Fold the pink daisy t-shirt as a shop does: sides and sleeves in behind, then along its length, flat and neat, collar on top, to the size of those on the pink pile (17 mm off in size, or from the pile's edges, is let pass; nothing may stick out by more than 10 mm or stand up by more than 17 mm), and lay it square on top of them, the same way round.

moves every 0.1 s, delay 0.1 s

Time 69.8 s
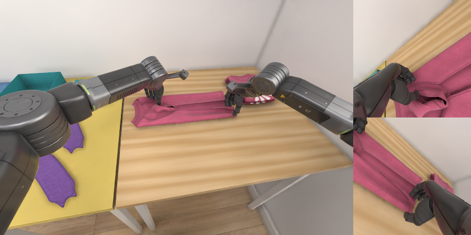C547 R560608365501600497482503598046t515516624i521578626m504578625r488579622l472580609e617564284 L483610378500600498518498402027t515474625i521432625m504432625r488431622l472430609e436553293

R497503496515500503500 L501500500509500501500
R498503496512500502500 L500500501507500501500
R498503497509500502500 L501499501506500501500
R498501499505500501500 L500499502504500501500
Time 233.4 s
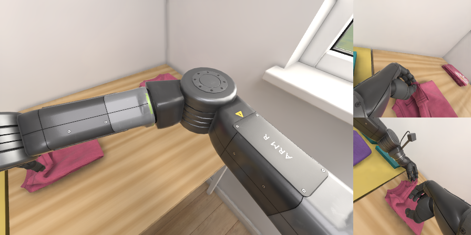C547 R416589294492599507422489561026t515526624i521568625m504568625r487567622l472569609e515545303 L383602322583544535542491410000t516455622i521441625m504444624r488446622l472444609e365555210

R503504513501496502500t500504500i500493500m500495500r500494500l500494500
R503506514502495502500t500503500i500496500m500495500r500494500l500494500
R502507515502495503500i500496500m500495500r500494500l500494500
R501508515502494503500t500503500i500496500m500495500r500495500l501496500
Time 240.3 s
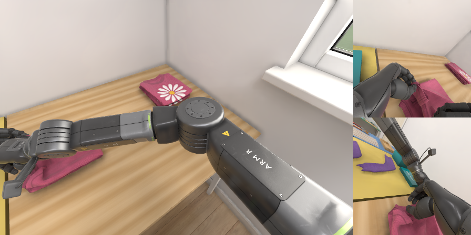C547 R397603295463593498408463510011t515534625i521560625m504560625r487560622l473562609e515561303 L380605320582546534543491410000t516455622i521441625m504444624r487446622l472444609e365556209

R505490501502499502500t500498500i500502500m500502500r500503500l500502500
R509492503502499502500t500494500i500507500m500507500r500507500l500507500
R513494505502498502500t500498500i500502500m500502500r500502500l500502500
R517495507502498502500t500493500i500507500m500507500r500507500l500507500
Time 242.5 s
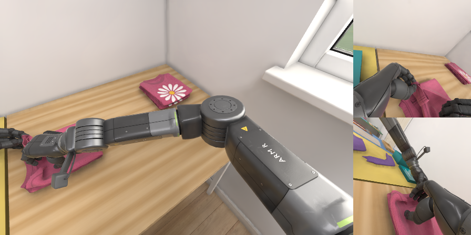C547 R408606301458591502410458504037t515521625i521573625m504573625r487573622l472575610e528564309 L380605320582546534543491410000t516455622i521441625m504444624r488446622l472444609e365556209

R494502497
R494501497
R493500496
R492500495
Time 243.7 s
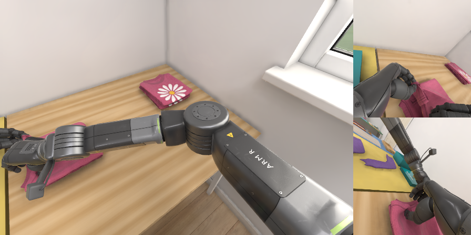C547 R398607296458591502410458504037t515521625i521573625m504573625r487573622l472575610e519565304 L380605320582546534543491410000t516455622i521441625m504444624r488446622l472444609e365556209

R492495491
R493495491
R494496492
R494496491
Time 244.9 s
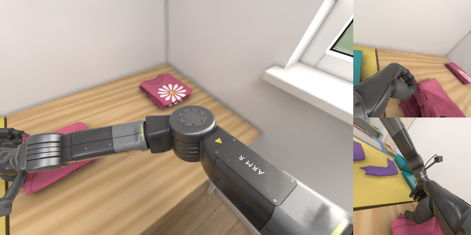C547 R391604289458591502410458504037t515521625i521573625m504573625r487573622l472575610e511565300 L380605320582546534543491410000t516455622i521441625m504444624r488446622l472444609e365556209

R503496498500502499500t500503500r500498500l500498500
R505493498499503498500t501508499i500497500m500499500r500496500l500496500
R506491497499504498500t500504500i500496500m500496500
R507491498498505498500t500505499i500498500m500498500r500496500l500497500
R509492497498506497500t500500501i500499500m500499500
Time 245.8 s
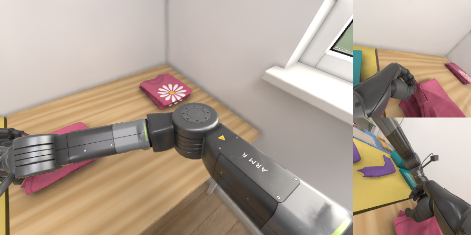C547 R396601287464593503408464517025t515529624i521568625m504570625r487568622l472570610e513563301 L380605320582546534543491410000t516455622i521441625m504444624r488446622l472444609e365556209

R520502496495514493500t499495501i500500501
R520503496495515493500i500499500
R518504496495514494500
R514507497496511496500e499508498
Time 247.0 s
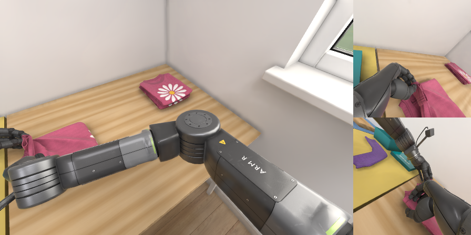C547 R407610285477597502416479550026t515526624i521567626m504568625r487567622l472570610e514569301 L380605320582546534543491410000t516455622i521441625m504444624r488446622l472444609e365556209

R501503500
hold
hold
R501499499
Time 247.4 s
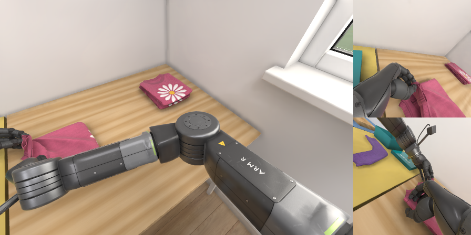C547 R407612286477597502416479550026t515526624i521567626m504568625r487567622l472570610e515570301 L380605320582546534543491410000t516455622i521441625m504444624r488446622l472444609e365556209

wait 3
R501499499500500499500t500501500i500499500m500501500r500498500l500497500
R500499500499500498500t501505499i500496499m500499500r500494500l500493500
Rt500502500i500497500r500498500l500498500
R500499500499500498500t500501500m500500501r500497500l500497500
R500499499499500498500t501507499i500496499m500499500r500498500l500498500
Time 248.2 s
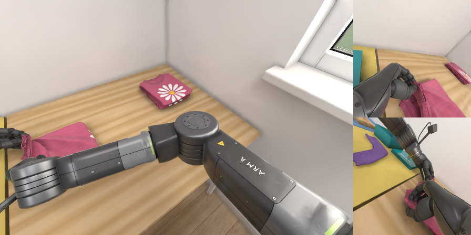C547 R407612286479598501416481550021t515529624i521564625m504567625r487564622l472566610e514569300 L380605320582546534543491410000t516455622i521441625m504444624r488446622l472444609e365556209

R499499500498500498500t500503500i500497500m500496500
R499499500498500498500m500495500
R500499500498500498500t499501501i500498500m500496500r500498500l501498500
R500499500499500498500t500500501i500499500
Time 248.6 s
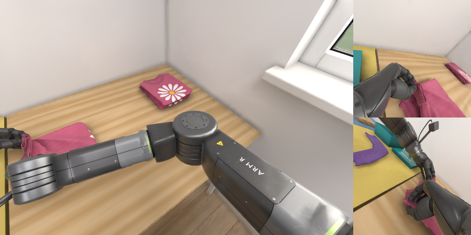C547 R407612286481598499415485551015t515532624i521561625m504564625r487562622l472564610e513568300 L380605320582546534543491410000t516455622i521441625m504444624r488446622l472444609e365556209

R500499500499500498500t501507498i500495499m500498499r500495500l500495500
R500499500499500497500t502515495i500491498m500496499r500495500l500495500
R500498500498500497500t502519493i499489496m500494498
R500498500498500497500
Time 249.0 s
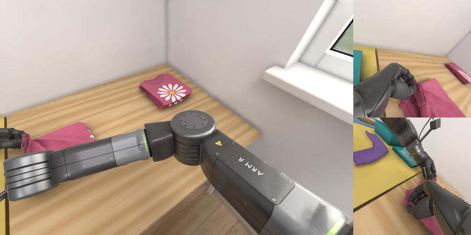C547 R406612286485599497415488551005t516539623i521556625m504561625r487558622l472559610e511567299 L380605320582546534543491410000t516455622i521441625m504444624r488446622l472444609e365556209

R499498500498500497500r500498499l500498500
R499498500499500497500
R500498501499500497500
Ri500491498m500498500r500499500
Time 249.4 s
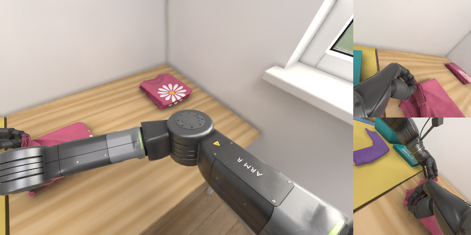C547 R406612286489599494414493551000t516542622i520556624m504557623r487555622l472556610e510566298 L380605320582546534543491410000t516455622i521441625m504444624r488446622l472444609e365556209

R501499500t501511496
Rt501512496i500490497r500499500
Ri500490496m500497499r500498500l500498500
Rt501513495i500489496r500498500
Rr500498500
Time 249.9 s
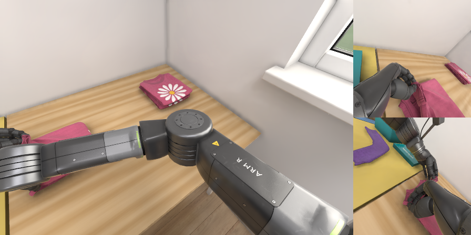C547 R406612287491599494414495551000t516543622i521556625m504556624r487554622l472555610e509566298 L380605320582546534543491410000t516455622i521441625m504444624r487446622l472444609e365556209

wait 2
R501496499500499501500m501497499
R501494499
R501491500500499502500r500499500
R501490500501498502500l500499500
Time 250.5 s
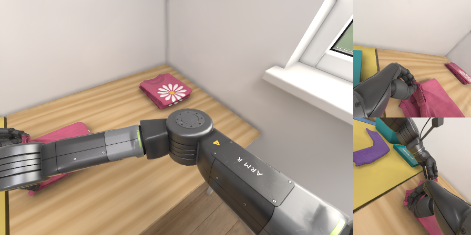C547 R406611286490599494414494550000t515543622i522556625m504556624r487552622l472554610e509565298 L380605320582546534543491410000t516455622i521441625m504444624r488446622l472444609e365556209

R500489500501497502500
R500489499501497503500
R499489499501497503500
R498490498502497503500
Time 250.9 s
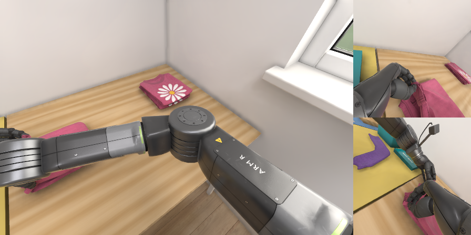C547 R405607286487599494412491547000t515543622i522556625m505556624r487552622l472553610e510564299 L380605320582546534543491410000t516455622i521441625m504444624r488446622l472444609e365556209

R497492497502497503500
R497493496502497503500
R498496498501498502500
R500497499
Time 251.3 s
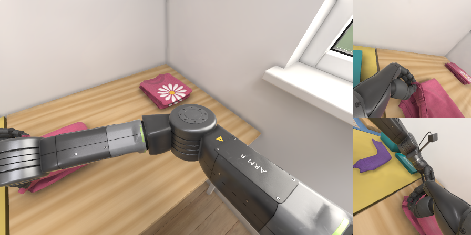C547 R404605286484599496411487544000t515543622i522556625m505556624r487552622l472553610e511563300 L380605320582546534543491410000t516455622i521441625m504444624r487446622l472444609e365556209

hold
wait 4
R500499499500499501500
R499500498499499502500
R498500497499499503500
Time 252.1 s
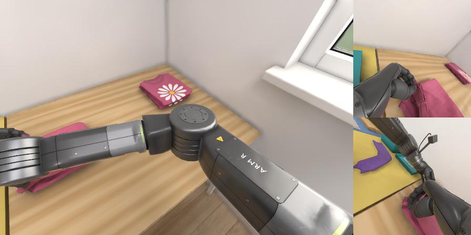C547 R403604286482598496411486542000t515543622i522556625m505556624r487551622l472553610e511563300 L380605320582546534543491410000t516455622i521441625m504444624r488446622l472444609e365556209

R497500496499499503500
R496499495499499503500
R496499495499499503500
R497499496499499503500
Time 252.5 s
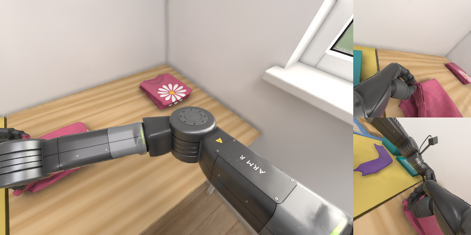C547 R402604284479598494411483542000t515543622i522556625m505556624r487551622l472553610e511565299 L380605320582546534543491410000t516455622i521441625m504444624r487446622l472444609e365556209

R498500498t502513495
R499499499500500502500
hold
Ri498488496
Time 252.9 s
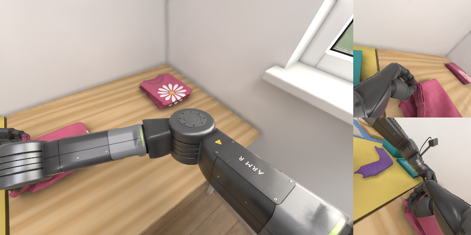C547 R400605284476597493411481541000t516544622i522556625m505556624r487551622l472553610e511566299 L380605320582546534543491410000t516455622i521441625m504444624r488446622l472444609e365556209

R502499499
hold
Rm500496499r500499500
hold
Rt502514494i499488495l500499500 Lt501489495
Lt500496498i500506498m500501500r500498500l500498500
Lt500507501i500501500m500496501r500494500l500494500
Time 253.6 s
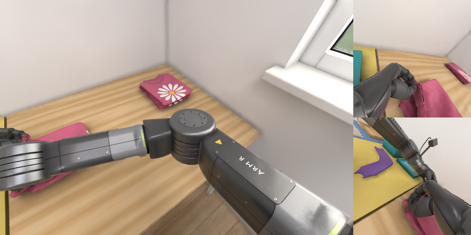C547 R400605284476597494411481541000t515543622i521556626m504555624r487551622l472553610e511566299 L380605320582546534543491410000t516455622i521441625m504444624r488446622l472444609e365556209

Ri500487495 Lt499515502i500495500m500491501r500489500l500491500
L500498499t499513503i500496501m500494501r500494500l500494500
Lt500513502i500491501m500492501r500492500l500492500
L499498498t500505500i500497500m500497500r500497500l500496500
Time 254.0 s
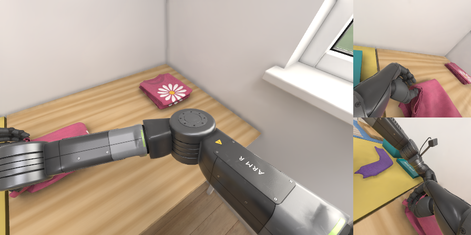C547 R400605284476597494411481541000t515543622i522555626m504555624r487551622l472552610e511566299 L380605320582546534543491410016t515468624i521437625m504437625r487437622l472435609e365556209

L498497497500500501500t500505500i500495500m500495500r500494500l500494500
L495495496t500503500r500497500
L493492494499500502500
L491490493498501503500
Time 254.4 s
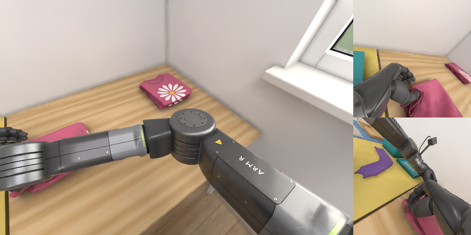C547 R400605284476597494411481541000t515543622i522555626m504555624r487551622l472552610e511566299 L378604319581547534543491410028t515474624i521432625m504431625r487431622l472429609e365555208

L491487494498501504500
L492486495498501505500
L492485496497501507500
L493484496497502508500
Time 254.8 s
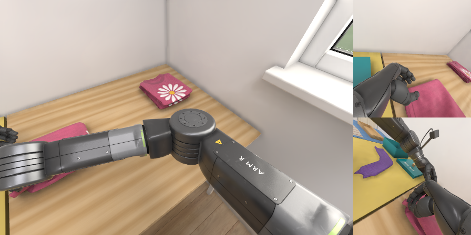C547 R400605284476597494411481541000t515543622i522555626m504555624r487551622l472552610e511566299 L374600317579553532542491410029t515475624i521431626m504431625r487431622l472428609e365554206

L493483496496503509500
L494483496496503508500
L495484497497502508500
L497487498497502507500
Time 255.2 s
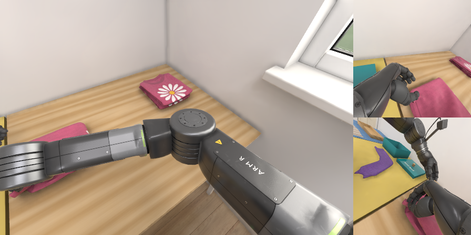C547 R400605284476597494411481541000t515543622i522555626m504555624r487551622l472552610e511566299 L371595315574563526540491409029t515475624i521431626m504431625r487431622l472428609e365552205

L499491499
hold
hold
R500503500500500499500
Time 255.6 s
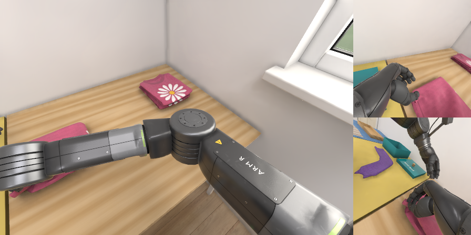C547 R400605284476597494411481541000t515543622i522555626m504555624r487551622l472552610e511566299 L370592315571567524539491409029t515475624i521431626m504431625r487431622l472428609e365552205

R500507500
R500509500
R500508500500500499500
R500506501
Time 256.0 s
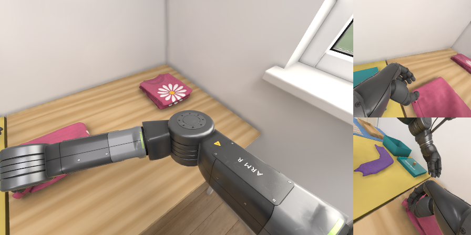C547 R400608284477597493411482541000t515543622i522555626m504555624r487551622l472552610e510567299 L370592315571567524539491409029t515475624i521431626m504431625r487431622l472428609e365552205

R500505500
R501503500
R501501499i498489496
Rt502508497i498493497m500499499r500502500l500503500
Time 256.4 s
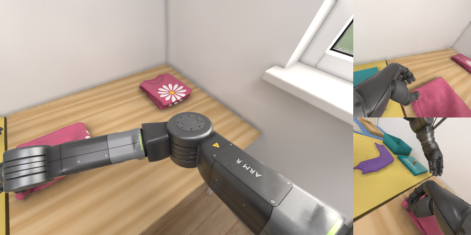C547 R400610284478597493411482541000t515543622i522555626m504555624r487551622l472552610e510568298 L370592315571567524539491409029t515475624i521431626m504431625r487431622l472428609e365552205

Rt501498500i499500499m500503500r500507500l500505500
Rt500491502i500505500m500505501r501507499l500508500
Rt501489502i500505500m500505501r500508500l500505499
Rt500491502l500506500
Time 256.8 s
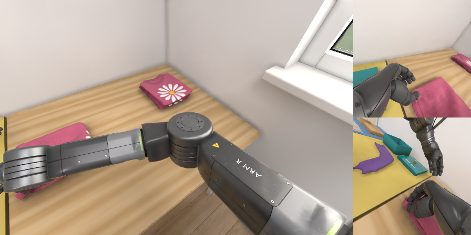C547 R400610284478597493411482541005t515539623i521558625m504559625r488557621l472558610e510568298 L370592315571567524539491409029t515475624i521431626m504431625r487431622l472428609e365552205

Rt500496501m500501500l500504500
Rt500499500
Rt500498500i500502500m500502500r500503500l500503500
Rt500496500i500504500m500504500r500505500l500504500
hold
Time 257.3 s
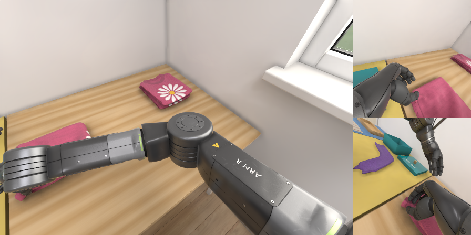C547 R400610284478597493411482541014t515532624i521561625m504561625r487561622l472563609e510568298 L370592315571567524539491409029t515475624i521431626m504431625r487431622l472428609e365552205

Rt500498500
Rt500498500i500502500m500502500r500501500l500502500
Rt500497500i500503500m500503500r500502500l500503500
hold
hold
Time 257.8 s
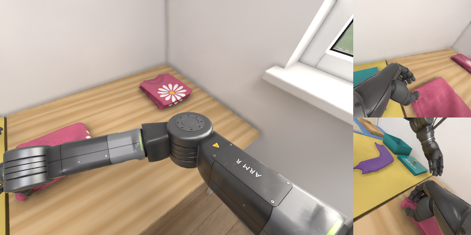C547 R400610284478597493411482541023t515528625i521566625m504566625r487566622l472568609e510568298 L370592315571567524539491409029t515475624i521431626m504431625r487431622l472428609e365552205

hold
R502498499
R502495499
R503491499500500501500
R504488498
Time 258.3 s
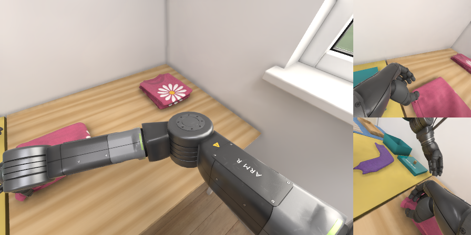C547 R400609284478597493411482541026t515526625i521567625m504567625r487567622l472569609e510568298 L370592315571567524539491409029t515475624i521431626m504431625r487431622l472428609e365552205

R505486498e501498501
R506483498501500500500
R507481500502501500500
R509479501503502499500e502480505 L501499499
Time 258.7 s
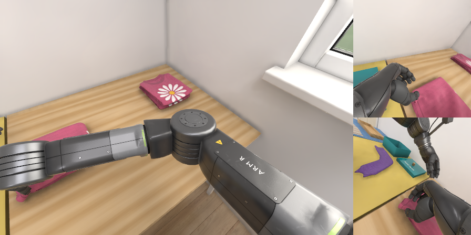C547 R402604284477597494411482541026t515526625i521567625m504567625r487567622l472569609e511567299 L370592315571567524539491409029t515475624i521431626m504431625r487431622l472428609e365552205

R511476502503503499500e502472506
R512476502503503498500e503472506
R509483501502502499500
R505492499
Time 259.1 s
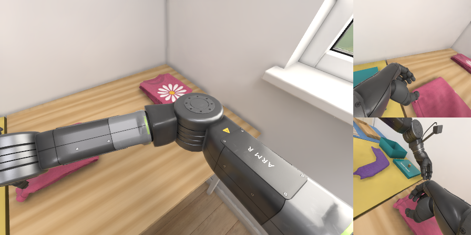C547 R405595285478598499412481544026t515526625i521567625m504567625r487567622l472569609e513557302 L370592315571567524539491409029t515475624i521431626m504431625r487431622l472428609e365552205

hold
hold
hold
R505497503500502500500t500498500i500502500m500503500r500503500l500503500 L503497500500502501500t500501500i500499500m500499500r500499500l500499500
R508496506500504499500 L504497501500503502500
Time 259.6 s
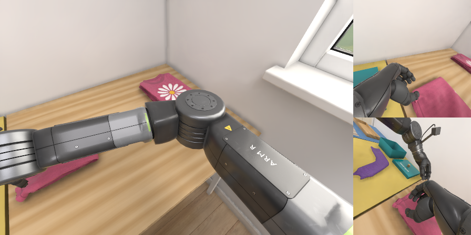C547 R406594285479598499412481544026t515526625i521567625m504567625r487568622l472570609e513556302 L370592315571567524539491408029t515475624i521431626m504431625r487431622l472428609e365552205

R511495509499506499500t500498500i500502500 L505496503499504502500
R513496510499507498500 L505496503499505503500t500501500
R514495511499507498500e507489504 L505496503499506503500
R514495510499507498500e505482503 L505497503499506503500
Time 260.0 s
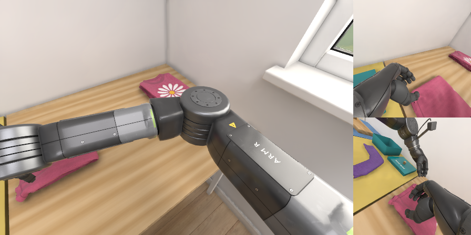C547 R410593289480598499416483551031t515524624i521570626m504570625r487570622l472572609e515555304 L371591316570569519534491406030t515476624i521430626m504430625r487430622l472428609e365552207

R514494511498508498500e505483503 L506496503498506503500
R514495512498509498500 L506496504498507503500
R515495512498510498500 L507496505499508504500
R515495512498511498500 L507496505499508504500
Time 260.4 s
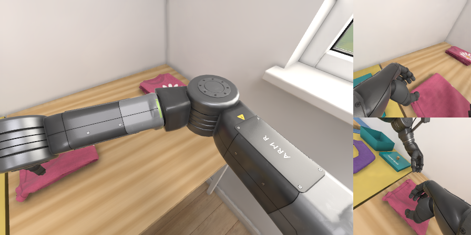C547 R415592293483599499421487560031t515524624i521570626m504570625r487570622l472572609e518549305 L373591317568572511526490404031t515476624i521430626m504430625r487430622l472428609e365553212

R515495512497511498500 L508496505499509504500
R514496512497512498500 L509496505499509504500
R514496512497512497500 L509497506499509504500
R514497512497513497500 L510497506499510505500
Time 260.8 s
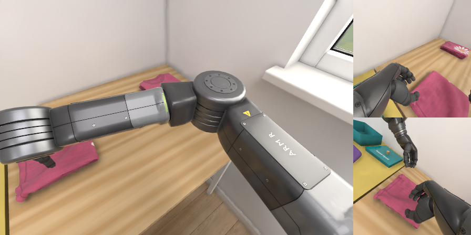C547 R420591298485599498431491572031t515524624i521570626m504570625r487570622l472572609e521548306 L376590319565576502515490402031t515476624i521430626m504430625r487430622l472428609e365554217

R513498511497514497500 L510497506499511505500
R513499511496516498500 L511496507499512505500
R513499511495517498500 L511497508499511505500
R513499511495517498500 L512498508499512506500
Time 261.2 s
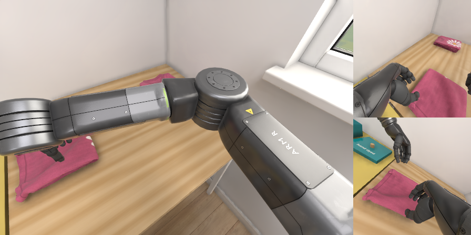C547 R425590303488599495447497585031t515524624i521570626m504570625r487570622l472572609e521546307 L379590321560580492501489401031t515476624i521430626m504430625r487430622l472428609e366554224

R513500511494518498500e497494498 L513498508499513506500
R513500511494519498500e498490498 L513497508500513506500
R512500511494520498500e496491497 L514498508500514506500
R512501510494520499500e496496498 L515500508500514506500
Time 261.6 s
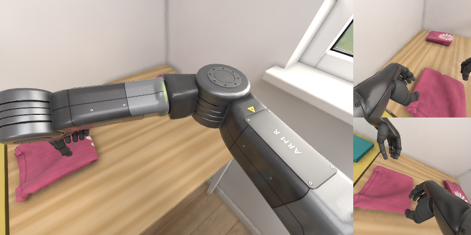C547 R430591307489599490469506595031t515524624i521570626m504570625r487570622l472572609e521544306 L383590324551584482485488402031t515476624i521430626m504430625r487430622l472428609e367555233

R511501509493520500500 L516499509500515507500
R510501509493520500500 L517500509500516507500
R508501507494520500500 L518499510501516507500
R506502504495519501500e492497496 L518500510501516506500
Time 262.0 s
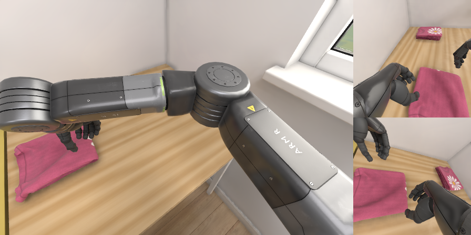C547 R433591311486598485496515599031t515524624i521570626m504570625r487570622l472572609e521543306 L388590328539588472466485407031t515476624i521430626m504430625r487430622l472428609e370554242

R505502502496519501500e492492495 L518501509501516506500
R504501501497519501500 L518501508501516506500
R503502501497520501500 L518501508502516505500
R503503501497521502500 L517501508503516505500
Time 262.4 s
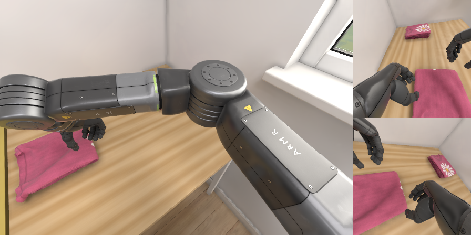C547 R435593312481597484521520596031t515524624i521570626m504570625r487570622l472572609e518542305 L394591331525591466448483416031t515476624i521430626m504430625r487430622l472428609e375554251

R502504500497521502500 L517502508503515504500
R502504499498520502500 L516501507503514504500e510496516
R502505499498519502500e492500495 L515502506503513503500
R502505499498518503500e494496496 L514503506503513503500
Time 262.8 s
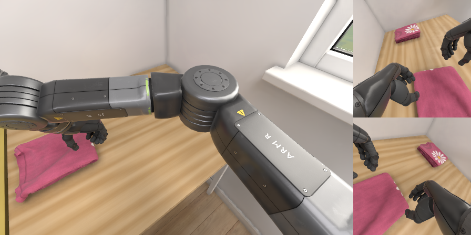C547 R435594312474596486545525586031t515524624i521570626m504570625r487570622l472572609e515543303 L400592334514593466434483427031t515476624i521430626m504430625r487430622l472428609e379553258

R502505500499517502500e493496495 L514504505503513503500
R503505500499516502500 L514505505503512503500
R502505499499514501500 L513505505503512502500
R502505498499512501500 L513506505503511502500
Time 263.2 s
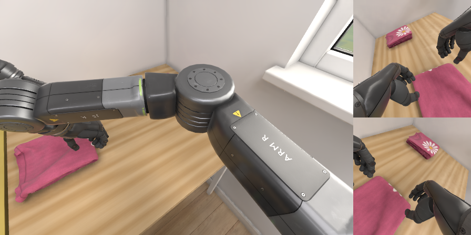C547 R435597313468594491563528573031t515524624i521570626m504570625r487570622l472572609e513543302 L404595337505595468423483439031t515476624i521430626m504430625r487430622l472428609e382553263

R501505498500509501500 L512506504502511502500
R501504500500508501500 L512505503502510502500
R501504500500505501500 L511505503502510501500
R502504499500504500500 L511506503503509501500
